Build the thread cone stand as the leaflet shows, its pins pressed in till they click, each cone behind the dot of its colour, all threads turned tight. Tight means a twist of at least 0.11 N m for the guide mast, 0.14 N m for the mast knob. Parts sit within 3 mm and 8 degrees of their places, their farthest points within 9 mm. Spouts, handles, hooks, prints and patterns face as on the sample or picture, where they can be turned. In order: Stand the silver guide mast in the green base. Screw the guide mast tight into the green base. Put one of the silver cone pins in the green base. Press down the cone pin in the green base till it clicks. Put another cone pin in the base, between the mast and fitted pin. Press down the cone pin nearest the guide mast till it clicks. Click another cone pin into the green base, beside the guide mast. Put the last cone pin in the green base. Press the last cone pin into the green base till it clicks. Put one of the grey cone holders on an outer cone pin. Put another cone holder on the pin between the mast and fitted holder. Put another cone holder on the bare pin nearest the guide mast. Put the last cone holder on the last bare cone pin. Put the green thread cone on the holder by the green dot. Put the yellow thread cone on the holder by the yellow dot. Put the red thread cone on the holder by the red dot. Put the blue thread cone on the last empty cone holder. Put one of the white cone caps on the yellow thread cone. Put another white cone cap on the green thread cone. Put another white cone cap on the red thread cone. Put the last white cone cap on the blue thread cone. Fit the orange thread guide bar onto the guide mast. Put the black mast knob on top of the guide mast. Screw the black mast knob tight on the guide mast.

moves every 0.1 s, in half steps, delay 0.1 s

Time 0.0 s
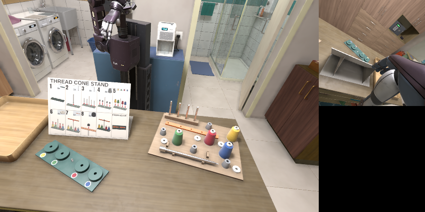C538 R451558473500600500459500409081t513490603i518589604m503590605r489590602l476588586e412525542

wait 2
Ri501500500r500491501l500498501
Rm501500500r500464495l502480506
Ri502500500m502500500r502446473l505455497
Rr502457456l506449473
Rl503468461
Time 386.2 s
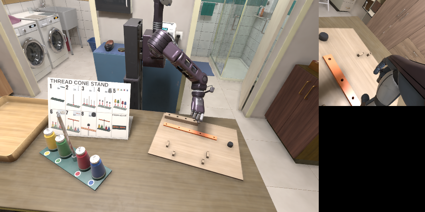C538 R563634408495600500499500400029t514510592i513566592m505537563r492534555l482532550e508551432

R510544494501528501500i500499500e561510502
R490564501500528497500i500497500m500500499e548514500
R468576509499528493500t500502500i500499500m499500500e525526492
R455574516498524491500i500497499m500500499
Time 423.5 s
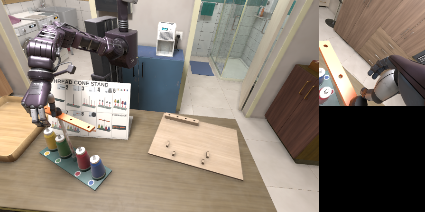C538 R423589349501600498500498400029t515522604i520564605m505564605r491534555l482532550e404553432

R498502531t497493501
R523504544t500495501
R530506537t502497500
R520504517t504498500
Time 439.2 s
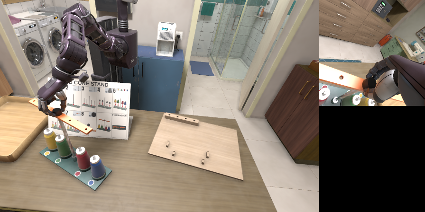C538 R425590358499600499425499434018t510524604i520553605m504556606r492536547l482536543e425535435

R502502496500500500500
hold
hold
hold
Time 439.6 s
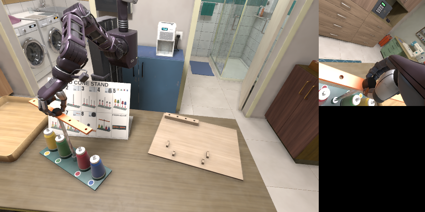C538 R425590358499600499425499434018t511524604i520553605m504556606r492536547l482536543e425535435

Rt508516495i498493498m500489496
Rt501503500i500499500m500498500
Rt500498500i500502500m500502500
Rt501497500i500504500m499504500
Rt501493500i500508500m499507499r500499501l500499501
R500502494t502492500i500510500m500507499l500500502
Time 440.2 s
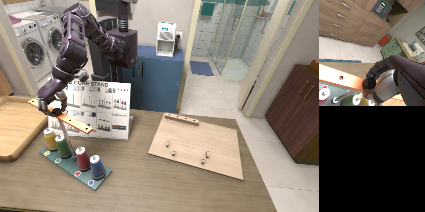C538 R425590358500600499425499434023t510521604i520556605m505559606r492536547l482536543e425535435

Rt502495500i500507500m501504499r500499504l500499503
Ri500502500r500499503l501498505
Rm501499500r500499506
Rr500499504l500500502
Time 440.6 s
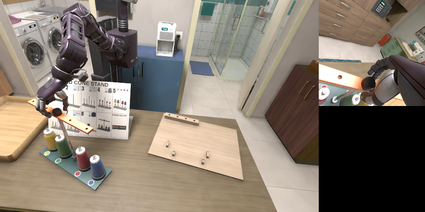C538 R424590359500600499424499434037t512515604i520565605m505564605r492535550l482534546e425535435

Rr500500504l500500501
Rr500500502l500500501
hold
R503500492t500496500i500503500m500504500
R505476493500502500500t500488500i500512500m500512500l500500501
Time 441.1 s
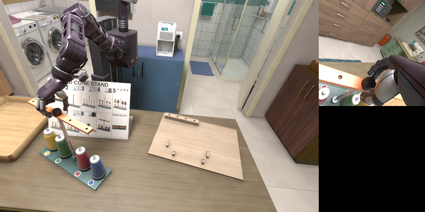C538 R424590359500600499424499434037t512515604i520564605m505564605r492534555l482533549e425535434

R506444495i500511500
R505432506
R507444523
R509458546
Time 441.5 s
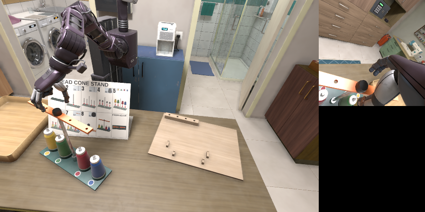C538 R425581360500600499424499435058t512504604i520575605m505575605r492534555l482533550e425533436

R511470567503500500500e451446586
R511480573e424468580
R509484564e415488567
R506490537500500500500e439494552
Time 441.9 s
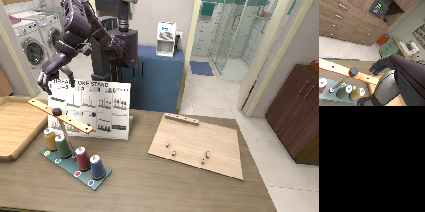C538 R427574373500600499424499435060t512503604i520575605m505575605r492534555l482533550e419527446

R505496512e465492539
hold
hold
hold
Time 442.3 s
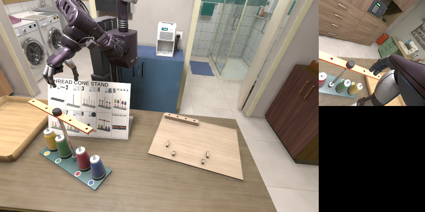C538 R427572379499600499424499435060t512503604i520575605m505575605r492534555l482533550e413528449

hold
hold
hold
hold
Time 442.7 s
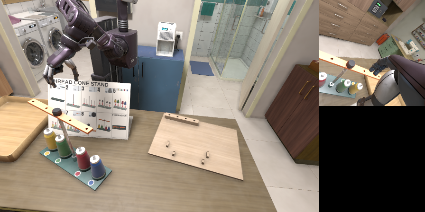C538 R427572379500600499424499435060t512503604i520575605m505575605r492534555l482533550e413528449

hold
hold
hold
hold
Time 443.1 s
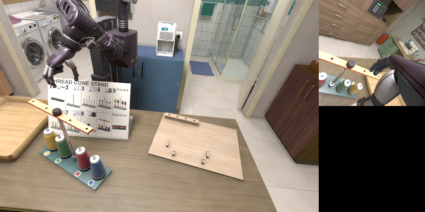C538 R427572378500600499424499435060t512503604i520575605m505575605r492534555l482533550e413528449

hold
hold
hold
hold
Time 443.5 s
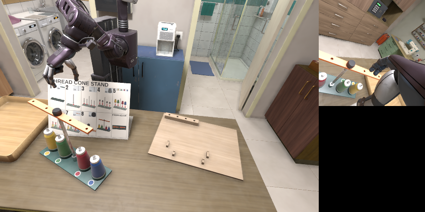C538 R427572378500600499424499435060t512503604i520575605m505575605r492534555l482533550e413528449

done
